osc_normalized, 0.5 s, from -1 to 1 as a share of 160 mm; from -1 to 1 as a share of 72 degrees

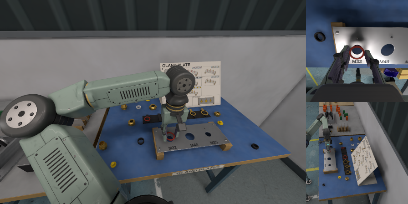R 506 -121 959, 0 0 -100, 1 -100 0, 41. Base. Camera 243 -11 1325, 81 -11 -58, -13 -99 0

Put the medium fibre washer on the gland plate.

[0.001, -0.005, -0.091, 0.000, 0.000, 0.000, 0.39, 0.000, 0.000, 0.000]
